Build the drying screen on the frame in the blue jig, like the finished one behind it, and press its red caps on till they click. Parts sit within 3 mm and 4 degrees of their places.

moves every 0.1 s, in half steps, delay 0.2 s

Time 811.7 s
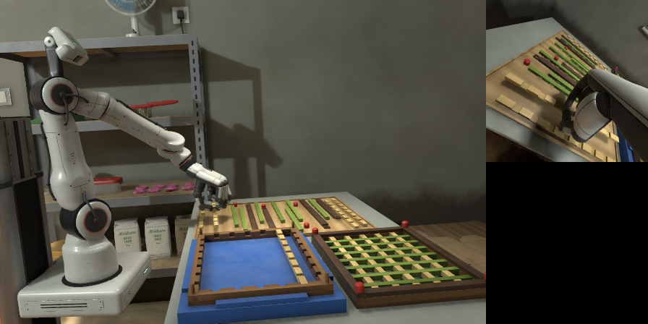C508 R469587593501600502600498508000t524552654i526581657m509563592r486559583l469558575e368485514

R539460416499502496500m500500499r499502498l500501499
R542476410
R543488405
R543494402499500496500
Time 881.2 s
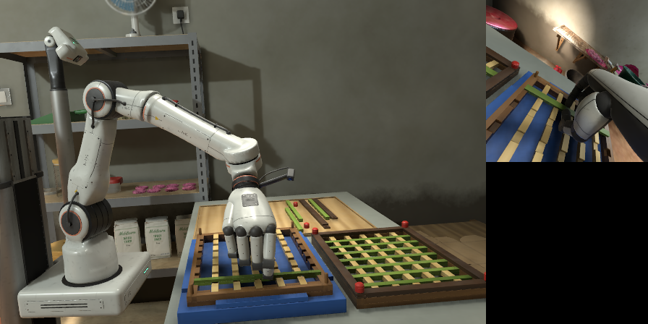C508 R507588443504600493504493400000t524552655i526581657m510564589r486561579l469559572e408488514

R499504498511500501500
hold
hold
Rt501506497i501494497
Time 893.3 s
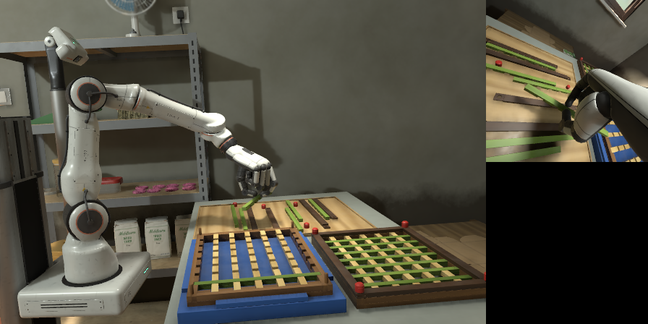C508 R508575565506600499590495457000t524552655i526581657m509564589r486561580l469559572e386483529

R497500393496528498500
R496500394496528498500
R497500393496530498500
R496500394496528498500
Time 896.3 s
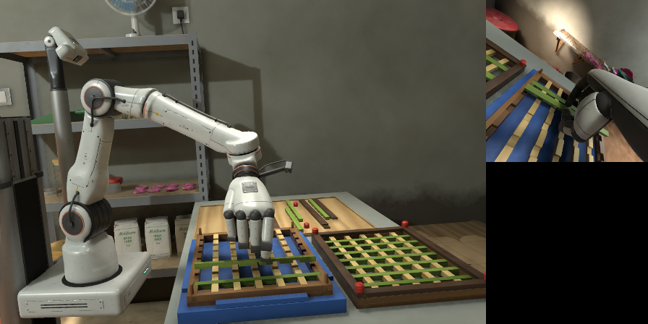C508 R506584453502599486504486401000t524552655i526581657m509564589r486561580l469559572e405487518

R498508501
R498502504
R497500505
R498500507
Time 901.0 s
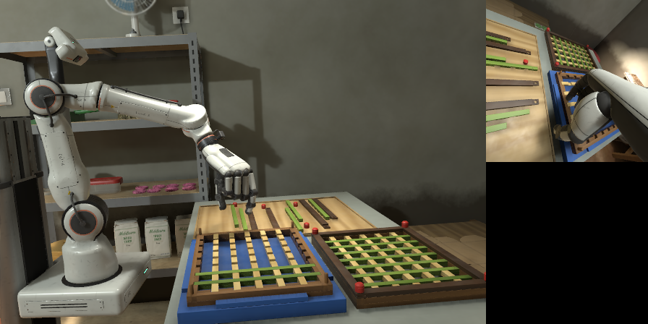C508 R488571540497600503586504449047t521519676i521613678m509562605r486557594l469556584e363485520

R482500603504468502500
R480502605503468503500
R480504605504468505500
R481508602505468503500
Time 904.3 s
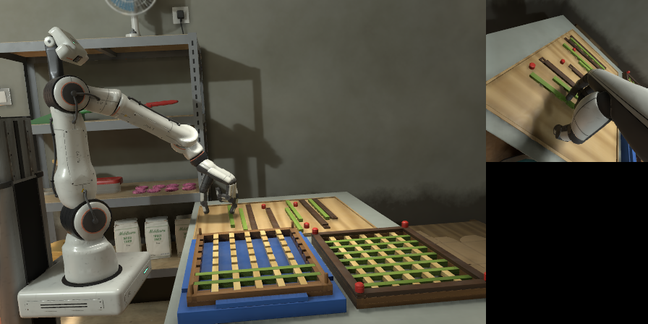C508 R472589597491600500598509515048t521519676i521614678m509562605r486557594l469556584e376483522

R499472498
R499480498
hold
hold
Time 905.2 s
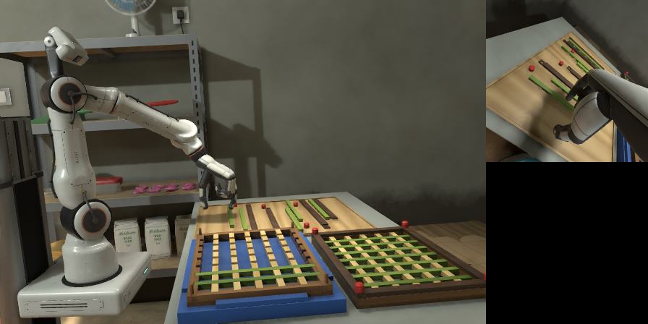C508 R473585597491600500598509515042t522522675i521609673m509562605r486557594l469556584e375483521

R516500492t499503492i502490492
R516500492500502497500t500505493i501490498
R521498491500502497500t501510496i501488500
R524498488499502496500t502511495i501489500
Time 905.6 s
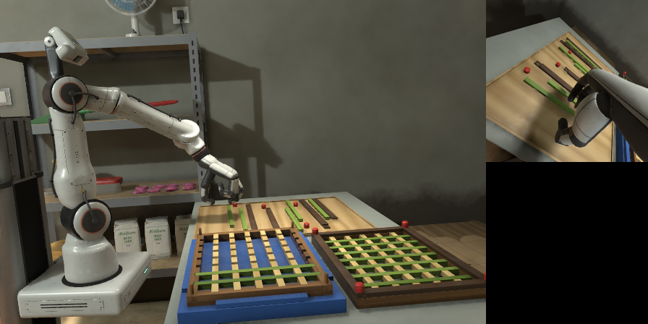C508 R476585596492600500599508514028t522530660i524597657m509562605r486557594l469556584e376483522

R527500488499504496500i501495500
R528500490502504496500t501505500i501496500
R529500489502502496500t500508500
R531500487501502494500t500497500i500498499
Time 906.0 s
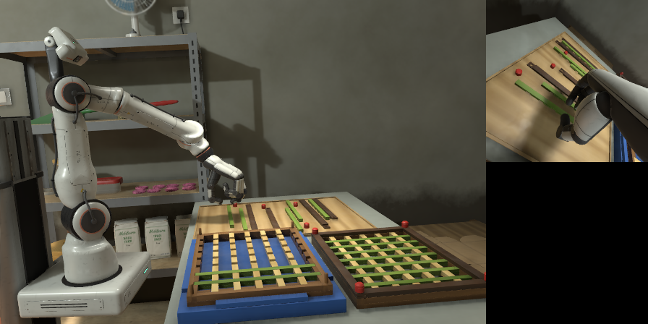C508 R482586594494600500599506511012t524541654i525586657m509562605r486557594l469556584e378483524

R531504487501504494500t500500499i500495498m500500498r500500498l501500499
R528506487499504496500t500502500i499499500m500500501r500499500l501500500
R524510488499504496500t500506500m500500501
R518514490t500502500r500500501
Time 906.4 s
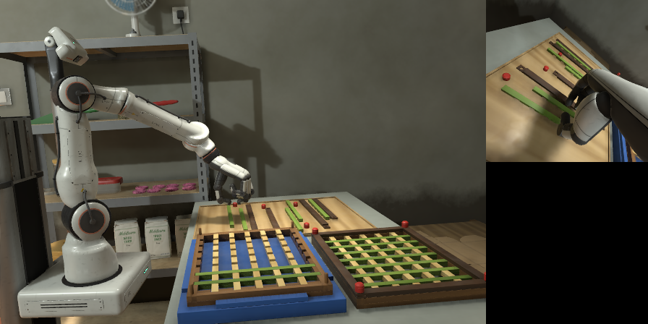C508 R490587592497600501600503509007t524543654i526583656m509561604r486557593l470556584e381483526

R515516493501502494500t500502499i500498499m500501499r500501499l500500499
R509516495t500502500i500500499m500501500r500501500l500499500
R505516496500502497500t500502500i500498499
R502514496i500501500m500500501l500500501
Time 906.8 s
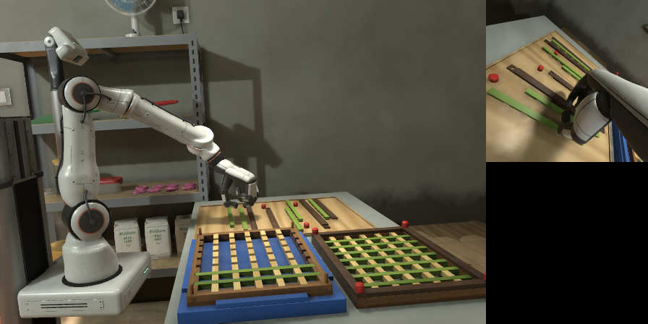C508 R493590590500600501600500508004t524547654i525584657m509562605r486557593l470556584e384483528

R500512497500502497500t500501500
R499510498
hold
hold
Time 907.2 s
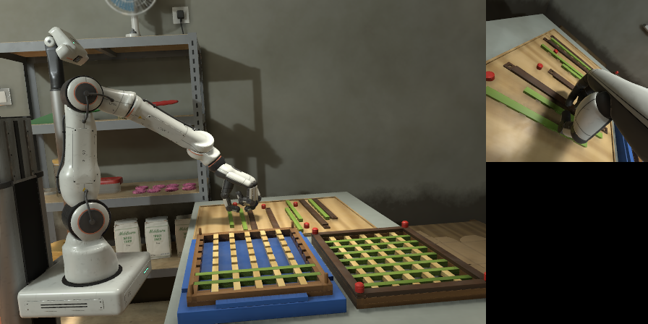C508 R494593590501600501600499506003t524549654i525584656m509562605r486558594l470556585e385483529

hold
R500506497
R500514497
R500516497
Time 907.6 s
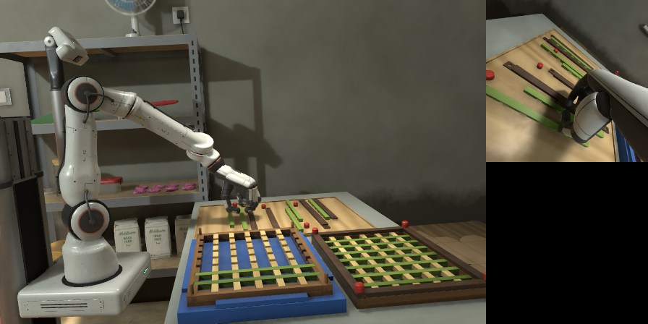C508 R494594590501600501600499506003t524549654i526584656m509562605r486558594l470556585e385483529

R499512498
R499508498
hold
hold
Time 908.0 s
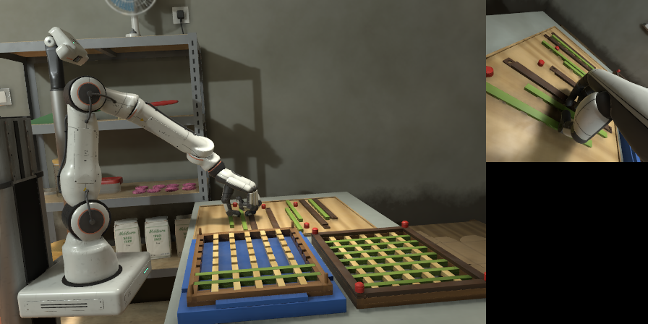C508 R494597590501600501600499506003t524549654i526584656m509562605r486558594l470556585e386484530

Rt500502500i500498501
Rt500504500i500496501
Rt500504500
Rt500504500i500496500
Rt500500499i500499500
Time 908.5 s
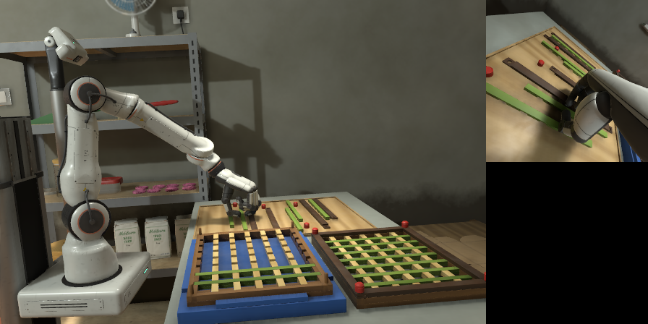C508 R494597590502600501600498506000t524551654i526582656m509562605r486558594l470556585e386484530

Rt501502498i501497498m500500498r500500498l501500498
Rt501505497i501494497m500499495r500500496l501501496
Rt501507497i501493497r500500496
Rm500500495r500500496l501501496
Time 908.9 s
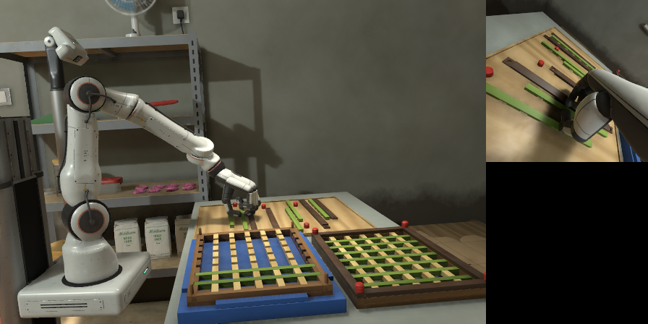C508 R494597590502600501600498506000t524551654i526581656m509562604r486558593l470556584e386484530

Rm500500495r500500496l501501497
Rr500500496l501501497
Rm500500496r500501496l500501497
Rm500500496r500501496l500500497
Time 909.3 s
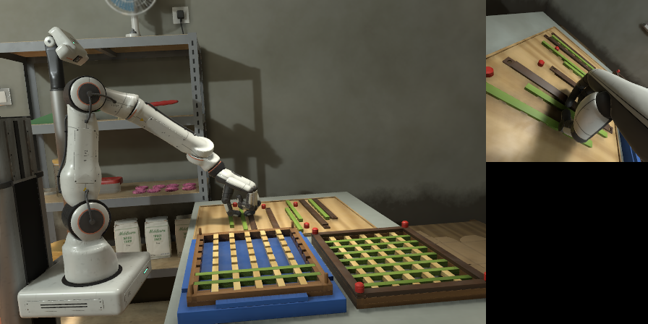C508 R494597590501600501600498506000t524551654i526581656m509561597r486558588l470557579e386484530

R499500498m500500496r500501496l500500497
R499486498m500501496r499501496l500501497
R499468496
R501446489500508500500m500502498r499501497l500501498
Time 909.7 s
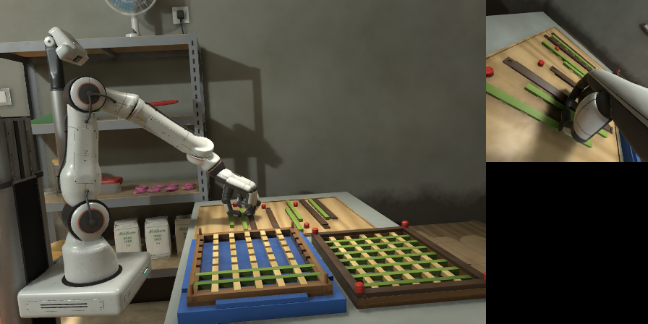C508 R494597590501600501600499506000t524551654i526581656m509561592r486558583l470558575e386484529

R501434479500516500500
R503432453499526498500m500501498r500502498
R507438427500532497500
R507456408500534497500
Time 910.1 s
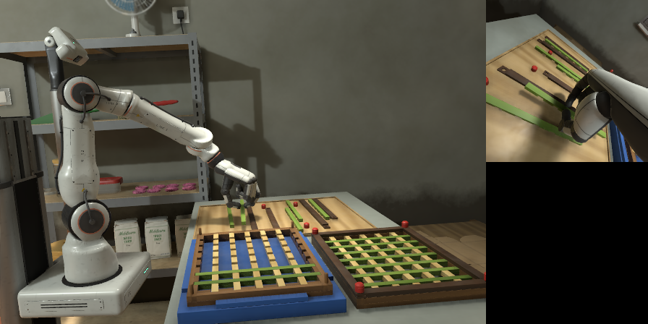C508 R494585586502600501600498498000t524551654i526581657m509563590r486559580l469559573e380483525

R508470397497536497500
R508484394496538498500
R509492391496538498500
R507498393496536498500
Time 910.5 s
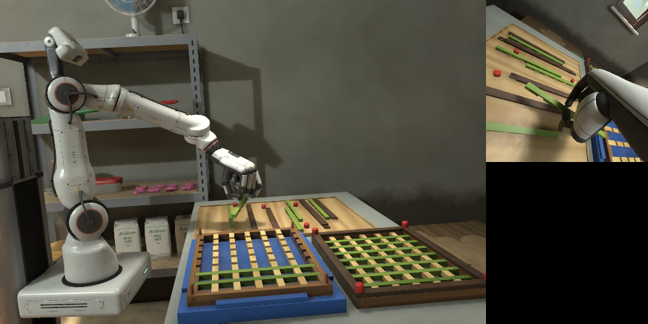C508 R496576566504600501596496472000t524551654i526581657m509564589r486561579l469559573e374483522

R507500390495538497500
R509500391495538497500
R508500394495536497500
R509500391495538497500
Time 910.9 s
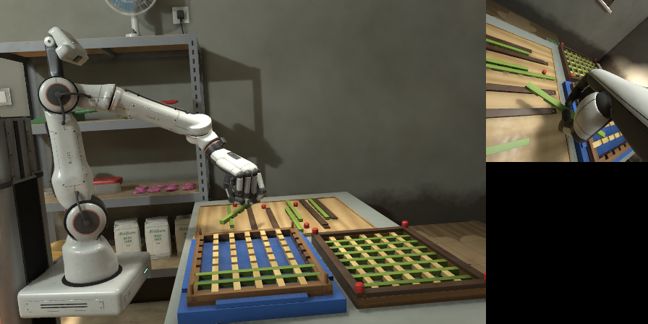C508 R498576540506600498582494444000t524551654i526581657m509564589r486561579l469559573e372483522

R509500391495538497500
R509500391494536499500
R507500393494536499500
R509500391493538498500
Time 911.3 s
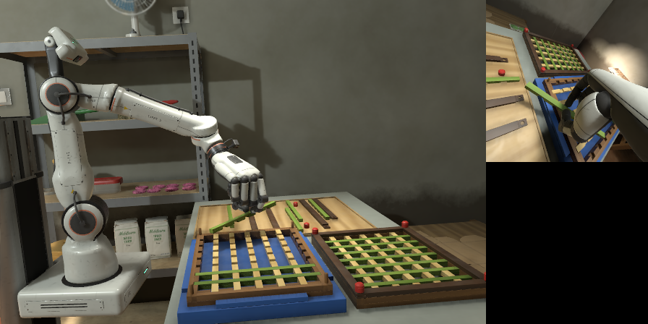C508 R501576517506600495564493424000t524551654i526581657m509564589r486561579l469559573e375483524

R510500393493538498500
R510500393493538498500
R510502396493536498500
R510504396493536498500
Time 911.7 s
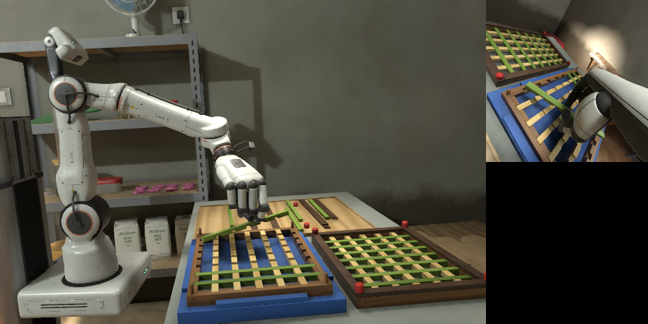C508 R503576496505600492543491410000t524551654i526581657m509564589r486561579l469559573e383483525

R508508397494536499500
R507514408494532499500
R507520427494526499500
R504526452494518499500
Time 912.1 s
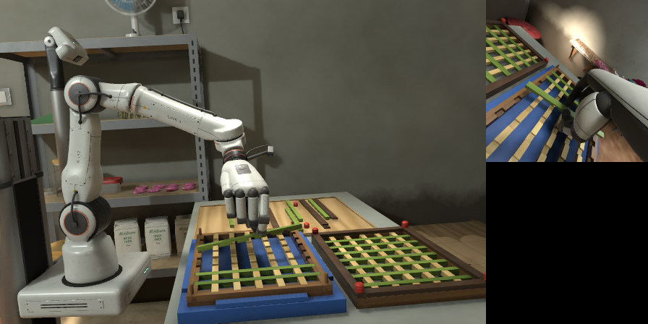C508 R505578471503599489515488402000t524551654i526581657m509564589r486561579l469559573e396485523

R502528475496510501500
R499516490497506500500
hold
R497498500
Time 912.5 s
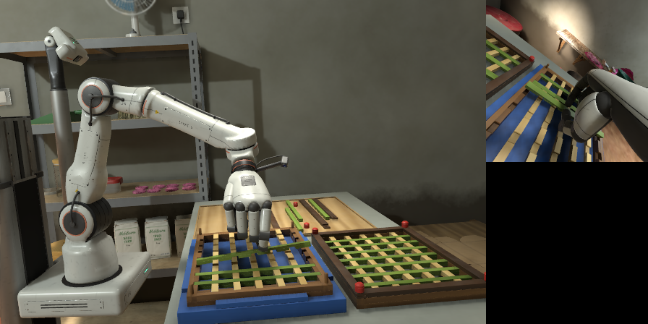C508 R506583464501599487506487401000t524551654i526581657m509564589r486561579l469559573e403486521

hold
hold
hold
hold
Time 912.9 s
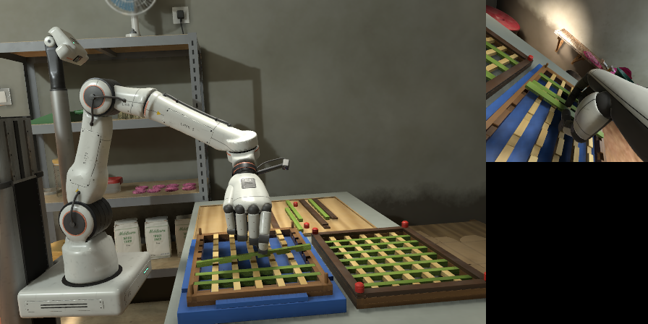C508 R505583464501599486506486401000t524551654i526581657m509564589r486561579l469559573e402486521

R498498501
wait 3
R497504500499500506500
R497510500498502510500
R500510500
R502508499500500503500
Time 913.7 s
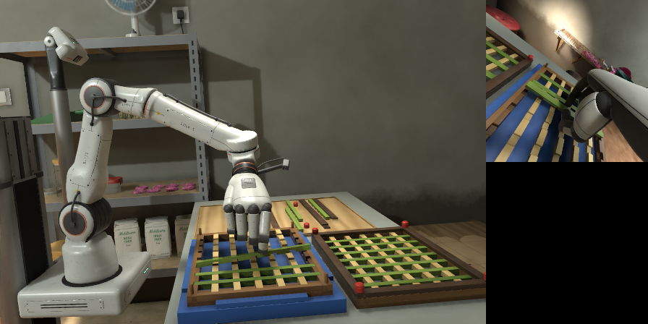C508 R505584465498599485505486401000t524551654i526581657m509564589r486561579l469559573e405487521

R499508498
R497510500
R497506503
R498502504
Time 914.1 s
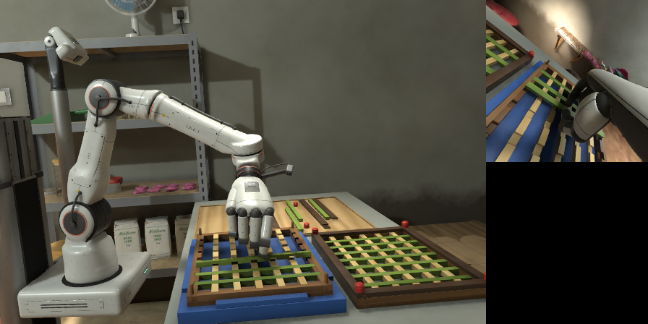C508 R505586464496599485506485401000t524551654i526581656m509564589r486561579l469559573e406487521

R498502507
R498502507
R498502504
R500502500
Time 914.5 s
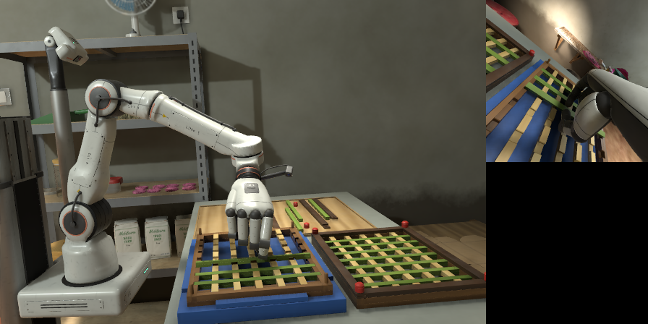C508 R505587466496599485506485401000t524551655i526581656m509564589r486561579l469559573e406487521

R499504498508500501500
R497506497516500500500
R499508496518500500500
R499508496517500502500
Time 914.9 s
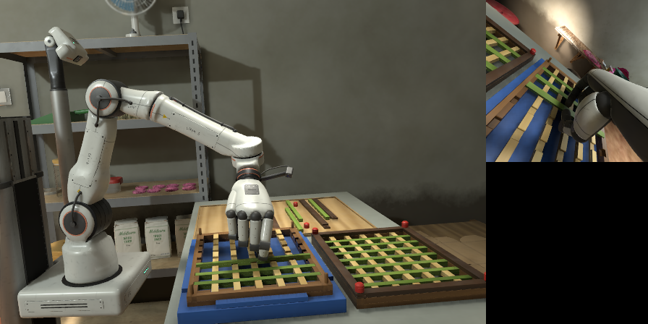C508 R505588466496599489506489401000t524551655i526581657m509564589r486561579l469559573e406487520

R499506498510500499500
hold
hold
R497502500500500500500t500505498i501495497
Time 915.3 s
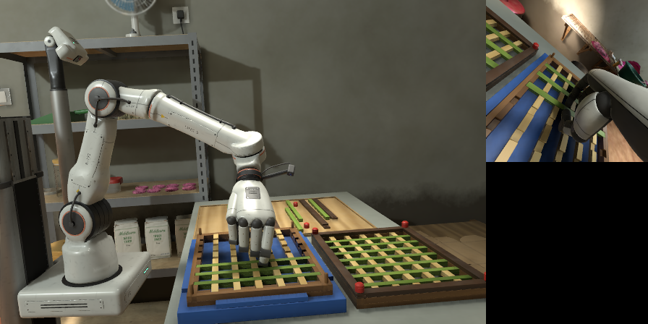C508 R505589465496600499506499400000t524551654i526581657m509564589r486561579l469559573e406488519

Rt500502499i500498499
Rt500499500i500501500
Rt500498500i500502500
R498498501t500497500i500503500
R498492501t500497500i499503500
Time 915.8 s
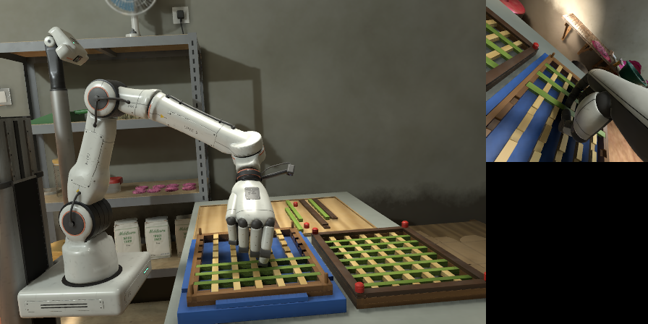C508 R505589465496600499506499400001t524550654i526582657m509564589r486561579l469559573e407488519

R498480501500498500500i499503500m500499506r500500504l500499502
R498470507500496500500m500499508r500498505l501497508
R495460528500490500500m499501510r500497510l500499506
R490458550500482500500m499500509l500499503
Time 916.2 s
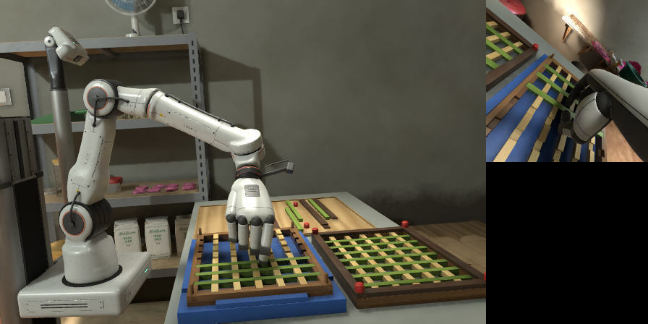C508 R505585467496600499508499400005t524548654i525586657m509562595r486559584l469557577e405487520

R486464574502474499500m500500503r500500505l500500502
R483474592502470499500m500500503r500500503l501500502
R482482601500468500500m500500503r500500503l501500502
R482488603502466499500l501500502
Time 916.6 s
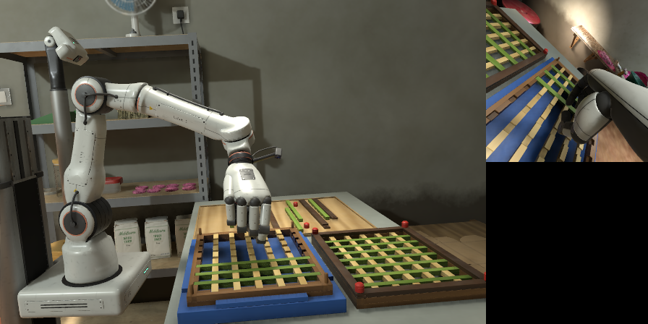C508 R502578484497600498528499404005t524548654i525586657m509563601r486558591l469557580e393484524

R480494605503466500500m500500503r500499502l500500502
R480498605503468500500m500500503l500500502
R482498606503468500500l500500502
R482500603504468499500
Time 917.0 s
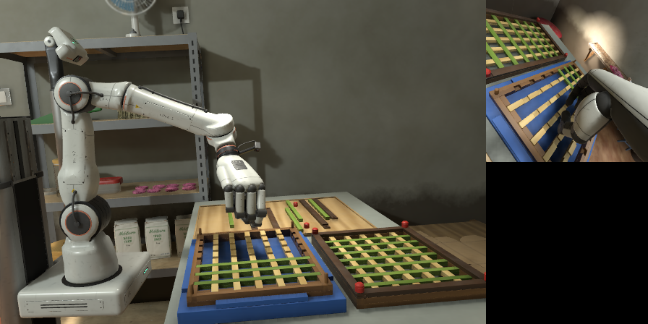C508 R498577505498600496549498413005t524548654i525586657m509562604r486557593l469557582e381483525

R482500603504466499500l501499501
R482500603504466502500l501499501
R482500606504466502500
R483500605504468499500
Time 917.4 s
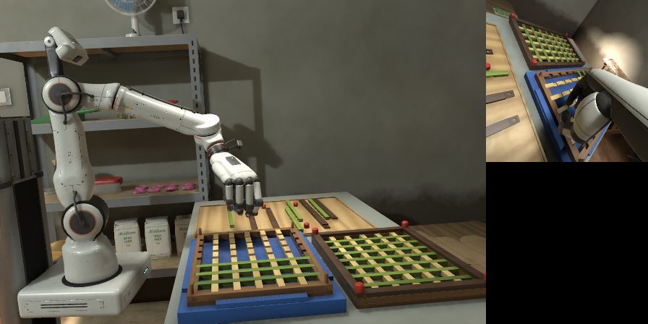C508 R494577531499600496571498430005t524548654i525586657m509562605r486557593l470556584e373483523

R483500605504468499500
R482500603506468501500
R482500606504466502500
R483500605504466502500
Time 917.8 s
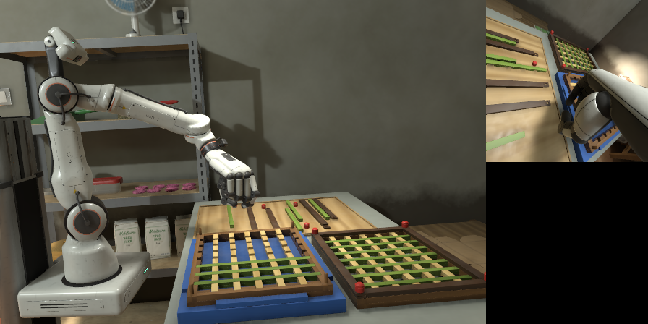C508 R491577551501600497584498446005t524548654i525586657m509562605r486557594l470556584e371484521

R485504604506466501500
R483506605506466501500
R482508603504468502500
R483514605504466502500
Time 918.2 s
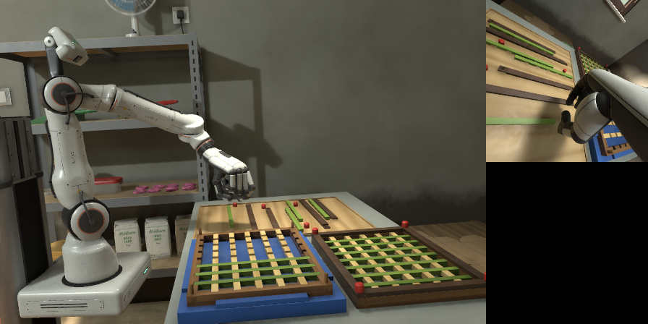C508 R487577574501600498595498469005t524548654i525586657m509562605r486557594l470556584e374483521

R484526602506466501500
R484534594506468501500
R489544574506472501500
R493550550504476499500
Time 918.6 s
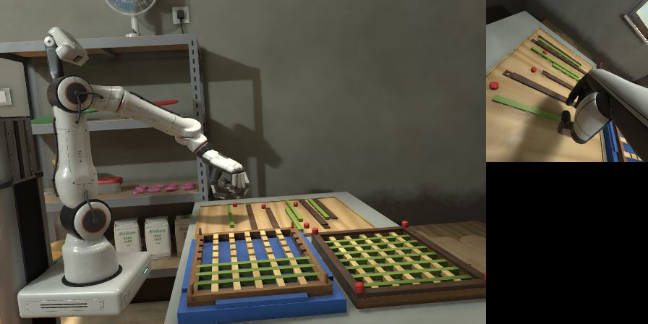C508 R482584599501600499600499497005t524548654i525586657m509562605r486557593l470556584e380483526

R495548525504484499500
R498538507503492500500
R500522500503496500500
hold
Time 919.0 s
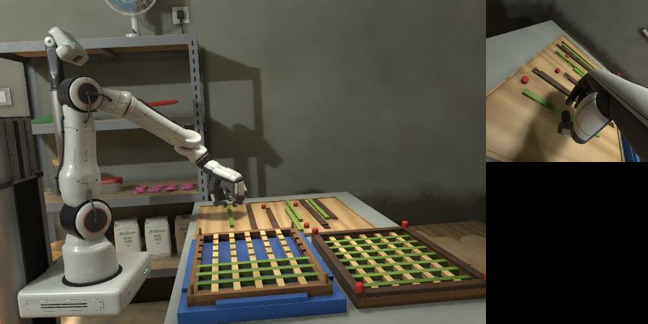C508 R482593604501600499600499507005t524548654i525586657m509562605r486557594l470556584e384483530

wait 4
R500498497
hold
R500498497
hold
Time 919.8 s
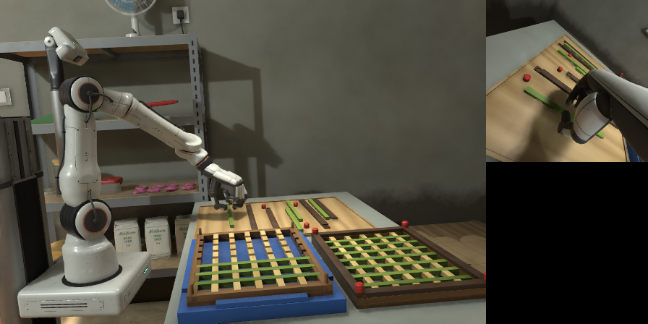C508 R482593604501600500600499507005t524548654i525586657m509562605r486557594l470556584e384483530

hold
R499508498
R499518496501500502500
R499520496
R500514497
R500506500
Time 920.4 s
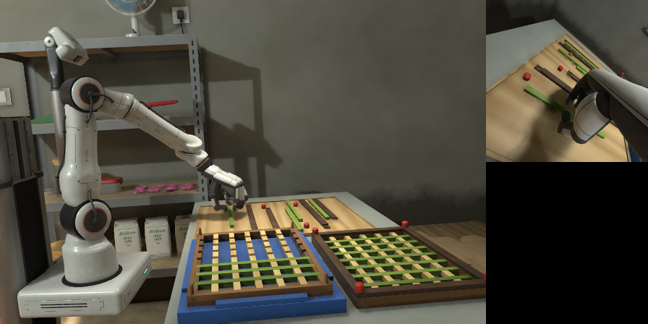C508 R482596603500600501600500507005t524548654i525586657m509562605r486557594l470556584e385483531

R499502498
hold
Rt500502500i500497500
Rt500505500i501495500
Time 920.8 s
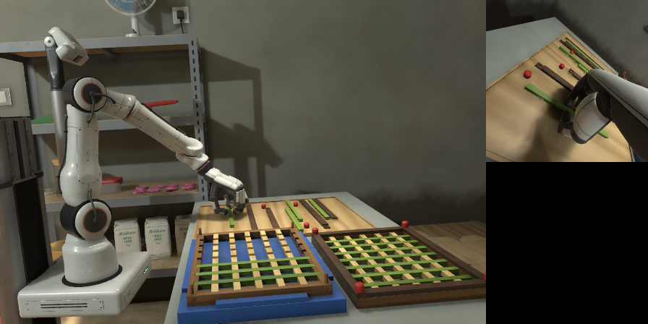C508 R482598604500600501600500507005t524548654i525586657m509562605r486557594l470556584e385484531

Ri501495500
Ri501495500
Rt500498500i500499499
Rt500501499i500497498m500500498r500501499l500500499
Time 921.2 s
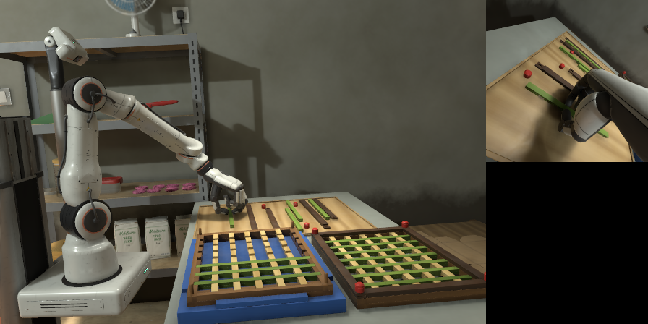C508 R482598604500600501600500507000t524551655i526582657m509562605r486557594l470556584e385484531

Rt501505497i501495496m500499495r500500496l500500496
Rt501507497i501494497l501500496
Rt500503499i500497499m500500495r500500496l501501496
Rt500505498i500496499m500500495r500500496l501501496
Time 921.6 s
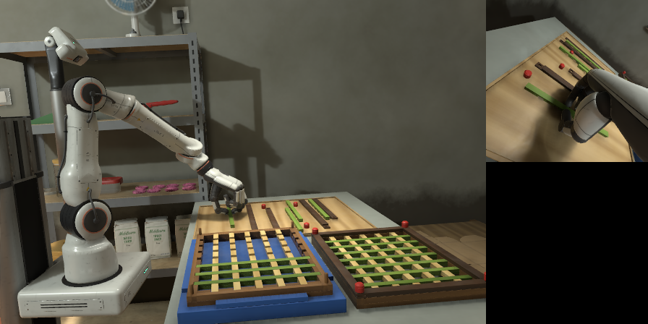C508 R482598604500600501600500507000t524551654i526581656m509561601r486557590l470556581e385484531

Ri501495498r500500496
Rt501507498i501494498m500500496r500501496l500501497
Rt501507497m500500496r500501496l500501497
R499496498
